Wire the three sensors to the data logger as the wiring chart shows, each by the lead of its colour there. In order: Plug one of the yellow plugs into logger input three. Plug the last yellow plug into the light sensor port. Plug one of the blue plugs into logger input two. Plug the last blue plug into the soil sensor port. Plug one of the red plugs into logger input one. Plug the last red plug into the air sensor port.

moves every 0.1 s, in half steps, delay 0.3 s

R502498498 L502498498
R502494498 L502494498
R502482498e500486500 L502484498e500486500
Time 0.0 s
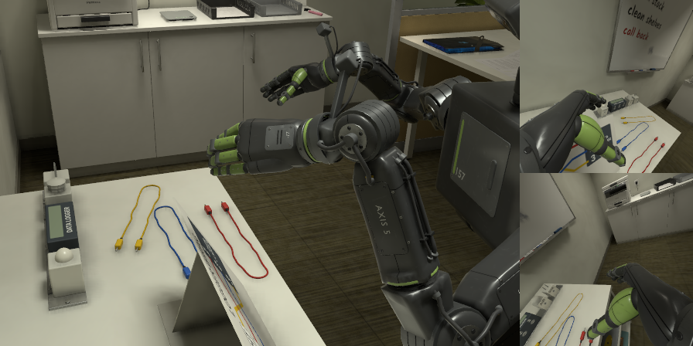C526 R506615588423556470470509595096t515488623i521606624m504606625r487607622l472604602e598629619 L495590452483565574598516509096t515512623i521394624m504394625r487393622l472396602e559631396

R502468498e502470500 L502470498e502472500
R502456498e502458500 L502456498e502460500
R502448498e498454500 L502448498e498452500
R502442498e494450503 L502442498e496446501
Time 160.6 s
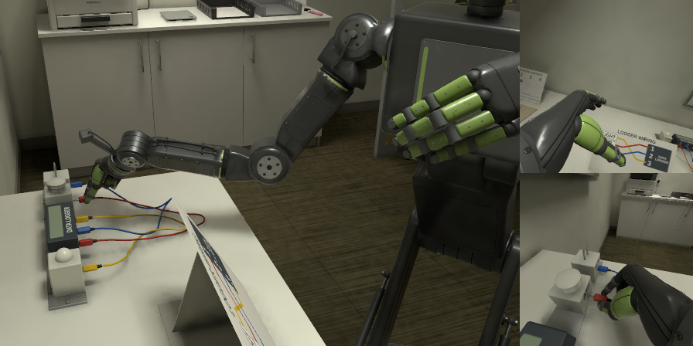C526 R396669553449585487475500597002t514533625i516556626m507545562r490543556l478542551e503632534 L541557401435565540563516576096t515512623i521394624m504394625r487393622l472396602e626597408

Rt503515495i503485494
Rt503518494i503483493
Rt503519493i503481492
Rt504522492i504478490
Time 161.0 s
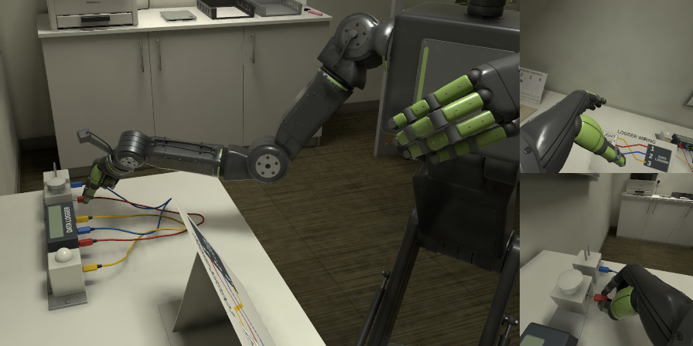C526 R395668553449585487475500597002t513533625i516556626m507545562r490543556l478542551e503632534 L541557401435565540563516576096t515512623i521394624m504394625r487393622l472396602e625597408

R497496498t504523492i504477490
R494496495
R493496492499500502500
R495496491
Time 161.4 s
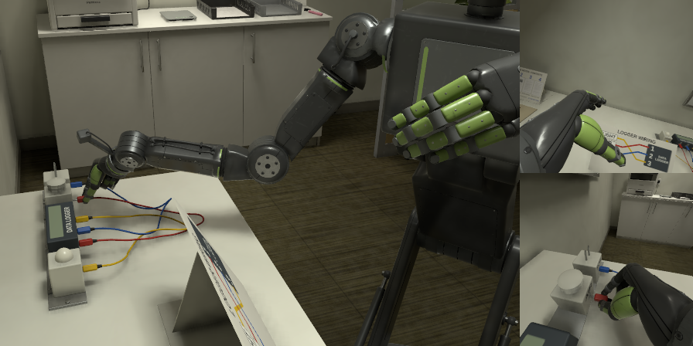C526 R395668552449585487475500597001t513534624i516556626m507545562r490543556l478542551e502632534 L541557401435565540563516576096t515512623i521394624m504394625r487393622l472396602e625597408

R495496493499498502500
R494498498
hold
R498496496t506521492
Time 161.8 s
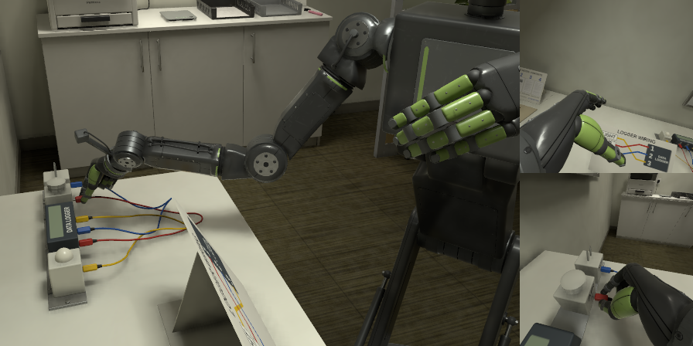C526 R394668552449585487475500597001t513535624i518557626m507545562r490543556l478542551e501631533 L541557401435565540563516576096t515512623i521394624m504394625r487393622l472396602e625597408

hold
hold
hold
Rt507521492
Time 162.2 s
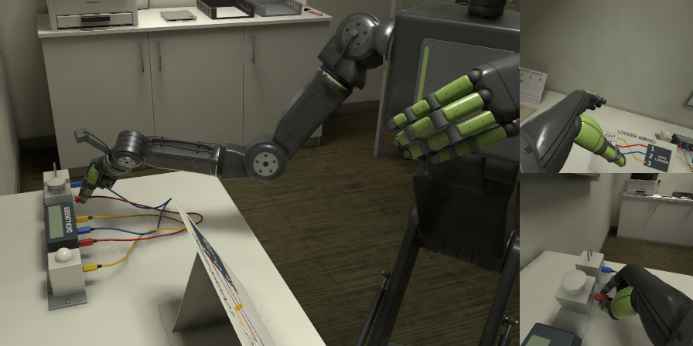C526 R394668552449585487475500597001t512535624i518557626m507545562r490543556l478542551e501631534 L541557401435565540563516576096t515512623i521394624m504394625r487393622l472396602e625597408

hold
Rt504513496i501485494
R500498500t500502499i500497499
R508498503t500498500i500502500
R518498506t500496500i500503500
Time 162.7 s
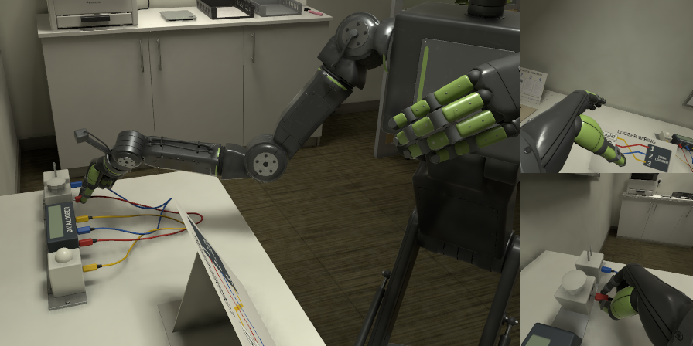C526 R394668552449585487475500597001t513535624i518557626m507545562r490543556l478542551e501631533 L541557401435565540563516576096t515512623i521394624m504394625r487393622l472396602e625597408

R525502510t501494500i500507500m500499502r500499501l500499501
R526508513501502498500t502495500i499506499m500499506r500499502l500500503
R518508509t502499500i498503499m499500507r500498506l500499504
R509506505m499500506r500499504l501497504
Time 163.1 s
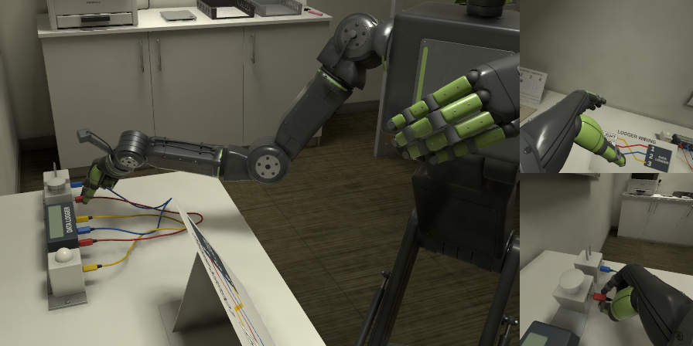C526 R396669552449585486475500597007t512531624i517561626m507545563r490543556l478542551e504633534 L541557400435565540563516576096t515512623i521394624m504394625r487393622l472396602e626597408

R504500501t501502500i499499500m500500502r500499507l501498505
Rm500500502
Rm500500502r500499503
Rr500500501l500500501
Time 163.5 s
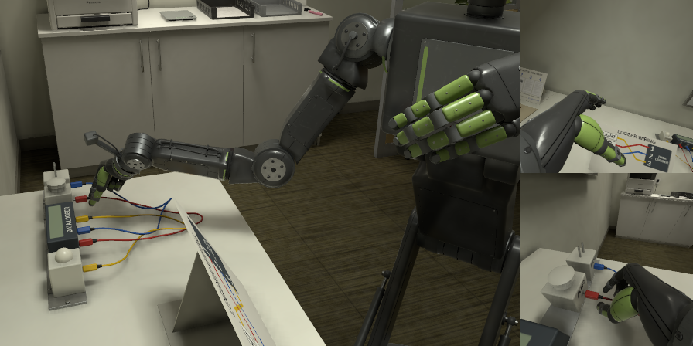C526 R399670554449585487476500597010t514530624i515564626m506544570r490541562l479539557e506635534 L541557401435565540563516576096t515512623i521394624m504394625r487393622l472396602e626597408

Rm500500502
Rt500504500i500494500m500499503r500500501
hold
R500498500t500504500i500494500
Rt500504500i501494500
R498496499t500504500i501494500
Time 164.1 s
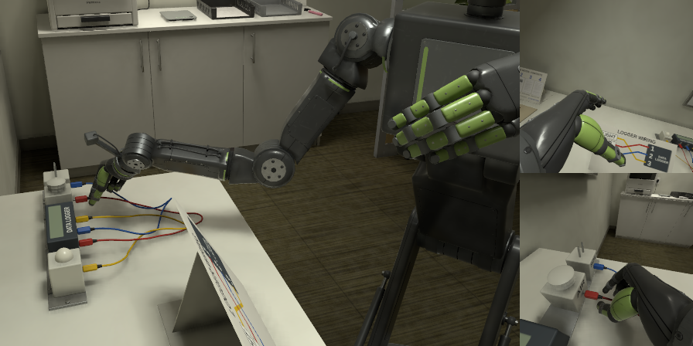C526 R399670554449585487476500597005t515532624i515561626m506543574r490540566l478539559e506635534 L541557401435565540563516576096t515512623i521394624m504394625r487393622l472396602e626597408

R498496496500498500500t500504500i501494499
R497496495t500504500
R497496495t501503499i501494498
R498494496499500502500t502510496i502488495m500500498r500500497l501500498
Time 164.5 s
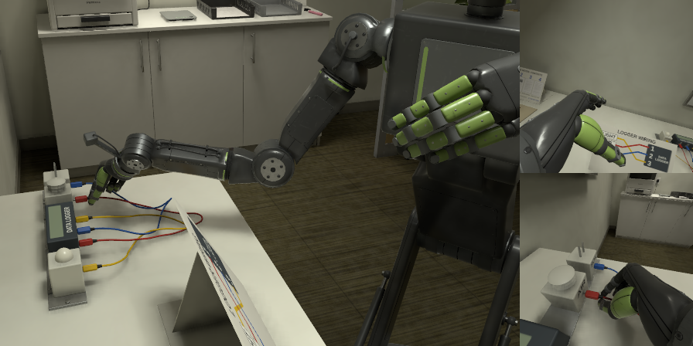C526 R398670553449585487475500597000t515537624i516554626m506543574r490540566l478539559e505634534 L541557401435565540563516576096t515512623i521394624m504394625r487393622l472396602e626597408

R497494498t503518493i504479492m500500497
Rt503520492i504477490m500500497r500500497l501500497
Rm500500497r500500497
Rt503520492m500500497r500500497l500500498
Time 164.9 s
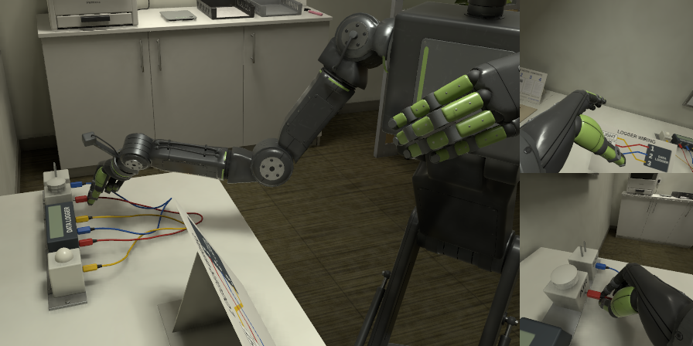C526 R398670553450585487475500597000t514539624i517552625m506543573r490540565l479539558e505634534 L541557401435565540563516576096t515512623i521394624m504394625r487393622l472396602e625597408

Rt504520492i504479490m500500497r500500497l500500498
Rm500500497r500500497l500501498
R495496493499498502500
R489496489498498503500m500500497r500501497l500501498
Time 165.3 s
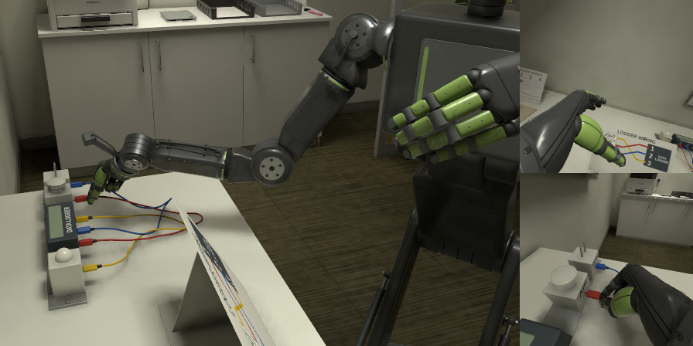C526 R398670553450585487475500597000t514540624i517550625m506543569r490540561l479539555e505634534 L541557401435565540563516576096t515512623i521394624m504394625r487393622l472396602e625597408

R482496484496498505500
R481494482496496505500
R482494481m500501498r499501499l500501499
R480494480498496506500
